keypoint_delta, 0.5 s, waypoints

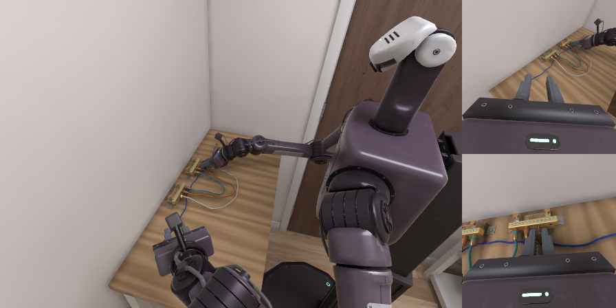R -108 695 815, -80 58 14, 25 12 96, 10. L -119 493 325, -38 50 78, 90 0 44, 28. Base. Camera 730, 2 61 79, 100 -3 0

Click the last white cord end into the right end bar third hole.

R490500504502500507498499489 L499500500 B500500500
